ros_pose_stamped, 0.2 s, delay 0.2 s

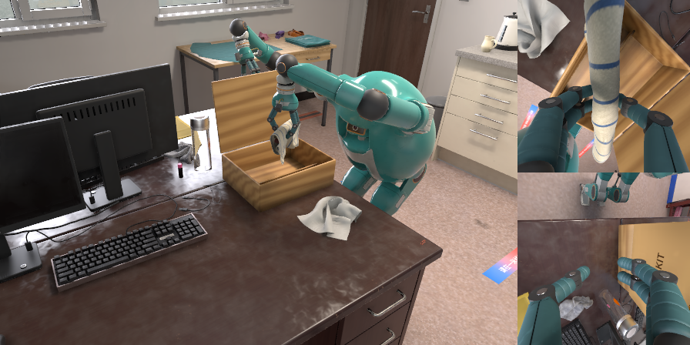R 392 -393 280, 0 44 -90, 0 90 44, 39, tips 0 -29 145, 12 28 146, -12 28 147. L 519 7 231, 1 -1 -100, 55 -84 1, 23, tips 0 22 145, 12 -19 147, -12 -16 147. Base. Camera 1295 1003 810, -48 -71 -51, -83 56 1
right_pose: {position: {x: 0.3917, y: -0.3931, z: 0.2804}, orientation: {x: -0.002, y: -0.974, z: -0.228, w: 0.002}}
right_gripper: {position: 0.0394}
right_thumb: {thumb_x: 0.0000, thumb_y: -0.0288, thumb_z: 0.1450}
right_index: {index_x: 0.0115, index_y: 0.0277, index_z: 0.1464}
right_middle: {middle_x: -0.0115, middle_y: 0.0277, middle_z: 0.1467}
left_pose: {position: {x: 0.5188, y: 0.0071, z: 0.2313}, orientation: {x: 0.959, y: 0.285, z: 0.003, w: 0.004}}
left_gripper: {position: 0.0229}
left_thumb: {thumb_x: 0.0000, thumb_y: 0.0223, thumb_z: 0.1453}
left_index: {index_x: 0.0115, index_y: -0.0190, index_z: 0.1467}
left_middle: {middle_x: -0.0115, middle_y: -0.0164, middle_z: 0.1465}
base: {forward: 0.0000, left: 0.0000, turn_left: 0.000}

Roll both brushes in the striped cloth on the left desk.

right_pose: {position: {x: 0.3918, y: -0.3932, z: 0.2803}, orientation: {x: -0.002, y: -0.974, z: -0.228, w: 0.002}}
right_gripper: {position: 0.0393}
right_thumb: {thumb_x: 0.0000, thumb_y: -0.0287, thumb_z: 0.1451}
right_index: {index_x: 0.0115, index_y: 0.0275, index_z: 0.1464}
right_middle: {middle_x: -0.0115, middle_y: 0.0275, middle_z: 0.1459}
left_pose: {position: {x: 0.5220, y: -0.0200, z: 0.2200}, orientation: {x: 0.990, y: 0.144, z: 0.003, w: 0.004}}
left_gripper: {position: 0.0084}
left_thumb: {thumb_x: 0.0000, thumb_y: 0.0014, thumb_z: 0.1370}
left_index: {index_x: 0.0115, index_y: -0.0017, index_z: 0.1404}
left_middle: {middle_x: -0.0115, middle_y: -0.0004, middle_z: 0.1401}
